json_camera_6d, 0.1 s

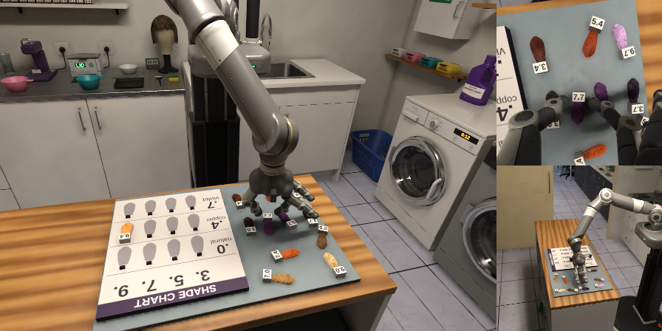R 58 127 858, 0 69 72, 100 -2 2, 33, tips 0 -29 176, 30 125 157, 0 27 178, -30 125 157. Base. Camera 617, 4 -85 -53
{"arm": {"position": [0.058, 0.127, 0.858], "rotation": [-0.033, -0.719, 0.694, 0.999, -0.022, 0.025], "gripper": 0.033, "thumb": [0.000, -0.029, 0.176], "index": [0.030, 0.125, 0.157], "middle": [0.000, 0.027, 0.178], "ring": [-0.030, 0.125, 0.157]}, "base": [0.000, 0.000, 0.000]}

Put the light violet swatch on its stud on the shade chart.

{"arm": {"position": [0.057, 0.138, 0.871], "rotation": [-0.033, -0.720, 0.693, 0.999, -0.023, 0.024], "gripper": 0.033, "thumb": [0.000, -0.029, 0.176], "index": [0.030, 0.125, 0.157], "middle": [0.000, 0.026, 0.178], "ring": [-0.030, 0.125, 0.157]}, "base": [0.000, 0.000, 0.000]}
